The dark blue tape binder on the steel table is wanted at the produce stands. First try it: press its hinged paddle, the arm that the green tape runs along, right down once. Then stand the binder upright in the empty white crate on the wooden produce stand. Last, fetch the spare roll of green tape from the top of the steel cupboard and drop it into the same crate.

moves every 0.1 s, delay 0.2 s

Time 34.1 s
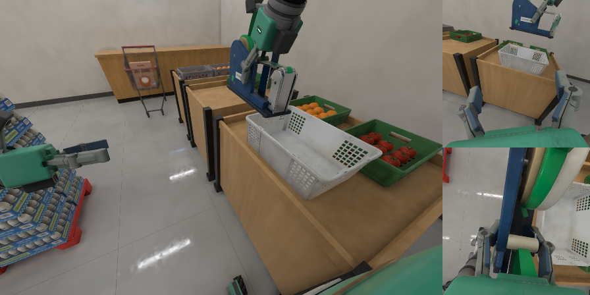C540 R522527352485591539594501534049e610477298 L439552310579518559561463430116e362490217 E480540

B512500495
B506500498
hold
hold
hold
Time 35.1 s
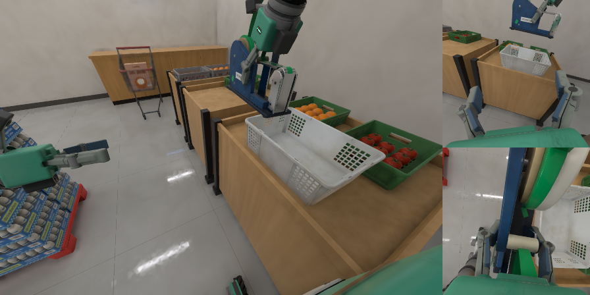C540 R523527353485591539594501535049e610477299 L439552311579518559561463430116e362490220 E480540

R538502523500499501500
R543503527500499501500
R544503528501499500500
R544503527
R543502527501499500500
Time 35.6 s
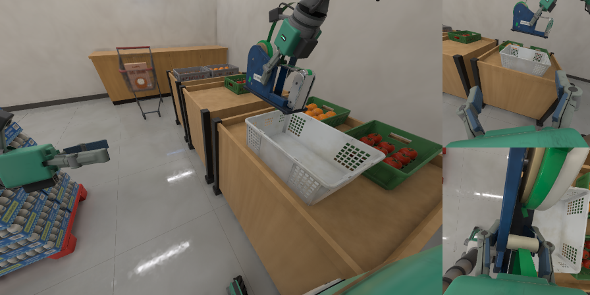C540 R542532367484591538593501538049e623489300 L439552311579518559561463430116e362490220 E480540

R542502527501499500500
R542502527501499500500
R542501526501499500500
R542501526502499500500
R541501527502499500500
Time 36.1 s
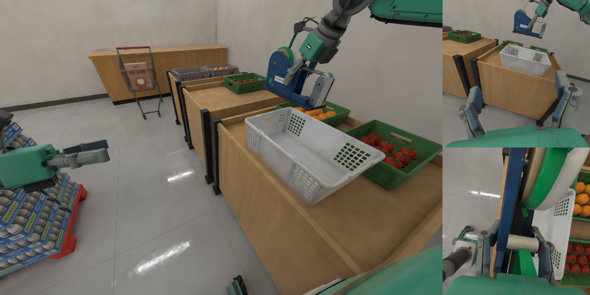C540 R566537383483591538592501540049e632500300 L439552311579518559561463430116e361490219 E480540

R541502527501499500500
R540506526501499500500
R538511524502499500500
R532520520502499500500
R526528516501499500500
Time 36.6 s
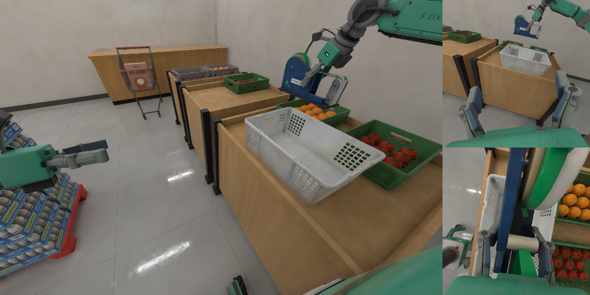C540 R586544397482591537591500542049e634506301 L438552310579518559561463430116e361490219 E480540

R516537510
R508542505
R501544499
R498544496
R496544495
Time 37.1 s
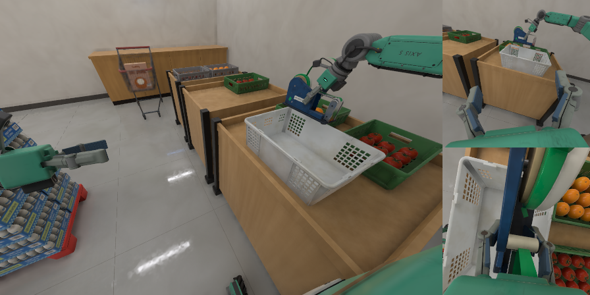C540 R597567405482591538590500543049e635515303 L438552310579518559561463430116e360490219 E480540

R496544496
R496544496
R496543496
R495539496
R496534496
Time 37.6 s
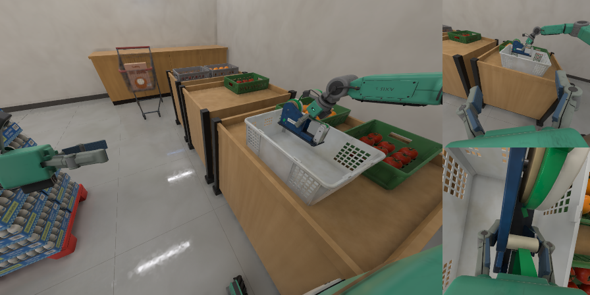C540 R598598405482591538590500543049e635524307 L438551310579518559561463430116e360490219 E480540

R496528496
R496523496
R495517497
R495511497
R496502497
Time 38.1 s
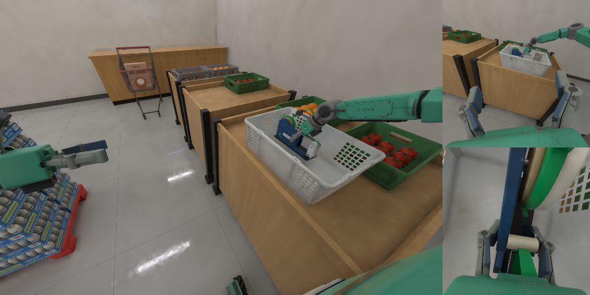C540 R598616405482591538590500543049e632528311 L438551310579518559561463430116e360490219 E480540

hold
hold
hold
hold
hold
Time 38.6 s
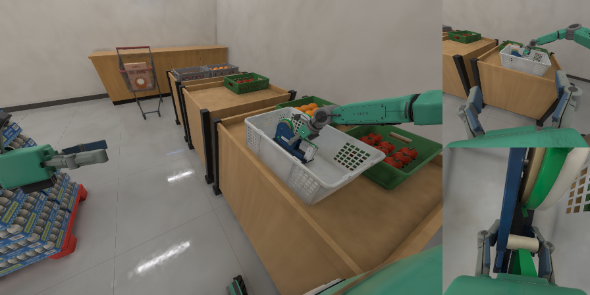C540 R597620405482591538590500544049e631530313 L438551310579518559561463430116e360490219 E480540

hold
R498491497
hold
R499491497
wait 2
R499492497
R499494497
R499497497
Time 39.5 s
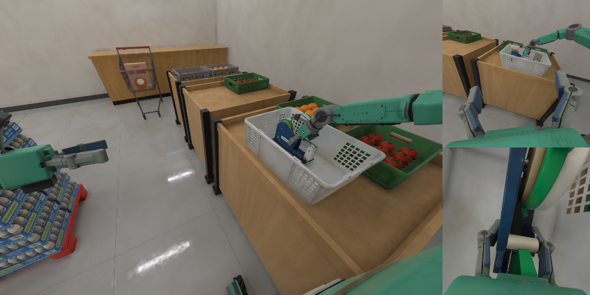C540 R597620405482591538590500544049e631530313 L438551310579518559561463430116e360490219 E480540

R499498497
R499497496
R499496496
R500497495
R500497496
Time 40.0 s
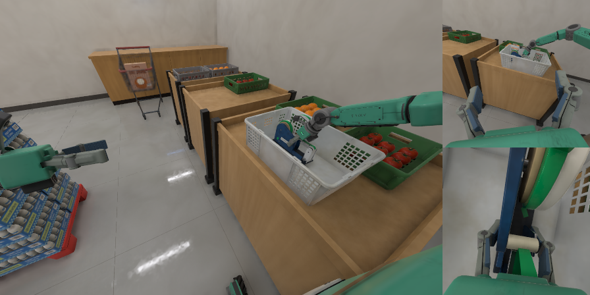C540 R596623405482591538590500544049e630531313 L438552310579518559561463430116e360490219 E480540

R500498496
R500500497
R500493497
hold
hold
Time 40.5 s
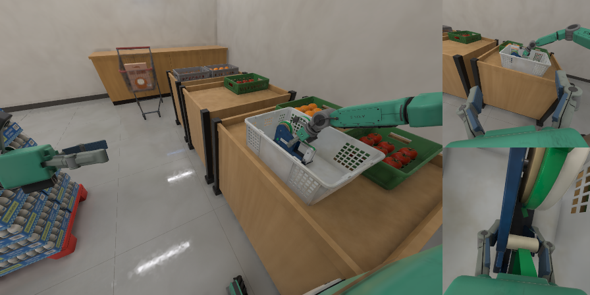C540 R597624406482591538590499544049e630531315 L438552310579517559561463430116e361490220 E480540

hold
hold
hold
R499492497
hold
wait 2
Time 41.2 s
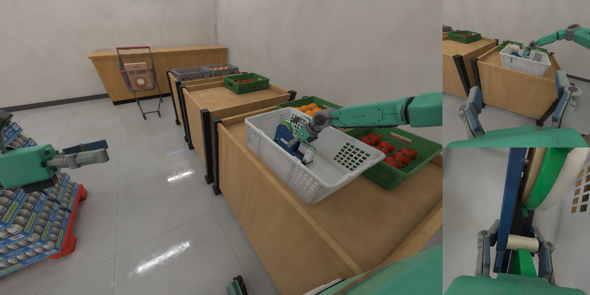C540 R597623405482591538590500544049e631531314 L438552310579518559561463430116e361490219 E480540

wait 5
R499496497500500500534
hold
hold
hold
hold
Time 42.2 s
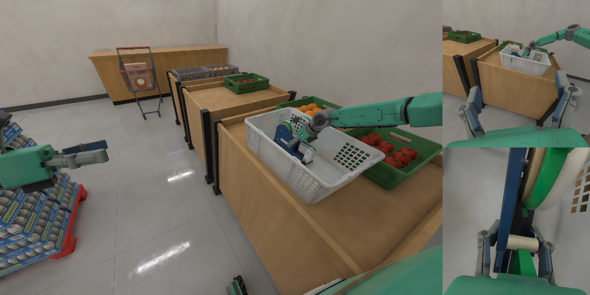C540 R597623405482591538590499544049e630531314 L438552310579518559561463430116e361490220 E480540

hold
hold
hold
R500496499
R500486499
